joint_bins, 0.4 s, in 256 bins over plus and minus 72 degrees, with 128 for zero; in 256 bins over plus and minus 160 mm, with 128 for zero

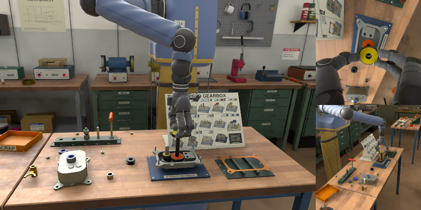R joints 91 28 -110 92 -70 0 140, 800 -131 156, 0 0 -100, 97 24 0, 40, tips 0 -32 160, 15 31 160, -15 31 160. Torso joints 918. Base. Camera 1659 -272 552, -95 6 -31, 6 100 2

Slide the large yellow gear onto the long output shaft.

127 128 128 127 129 127 128 42 128 128 128 128 128 128 128 128 128 128 128 128 128
